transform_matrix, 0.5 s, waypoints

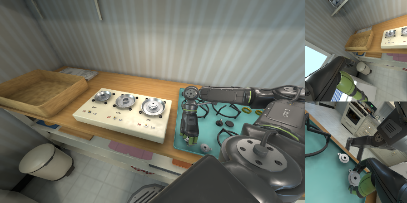R 209 -327 885, -1 0 -100, -80 60 1, 42, tips 15 18 124, 24 75 125, 6 74 125, -9 40 61, -21 39 55. L 302 388 1289, 0 0 -100, -100 0 0, 96, tips 15 12 123, 21 -106 124, 4 -106 125, -13 -107 122, -28 -104 102. Base. Head -32 43. Camera 90 -43 1363, 62 -38 -68, -52 -85 0
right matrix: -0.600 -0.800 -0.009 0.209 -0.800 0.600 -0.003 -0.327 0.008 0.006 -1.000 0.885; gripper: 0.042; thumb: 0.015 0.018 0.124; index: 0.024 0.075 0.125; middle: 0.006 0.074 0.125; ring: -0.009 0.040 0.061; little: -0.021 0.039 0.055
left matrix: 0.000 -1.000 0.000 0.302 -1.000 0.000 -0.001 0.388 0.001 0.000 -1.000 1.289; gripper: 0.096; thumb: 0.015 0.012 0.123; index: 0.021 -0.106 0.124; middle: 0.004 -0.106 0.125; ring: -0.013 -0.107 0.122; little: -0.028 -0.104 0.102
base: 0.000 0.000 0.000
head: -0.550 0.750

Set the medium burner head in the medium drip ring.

right matrix: -0.674 -0.739 -0.009 0.232 -0.739 0.674 -0.001 -0.316 0.007 0.006 -1.000 0.935; gripper: 0.027; thumb: 0.017 0.038 0.120; index: 0.023 0.064 0.123; middle: 0.006 0.064 0.122; ring: -0.009 0.041 0.057; little: -0.021 0.041 0.052
left matrix: 0.000 -1.000 0.000 0.302 -1.000 0.000 0.000 0.388 0.000 0.000 -1.000 1.289
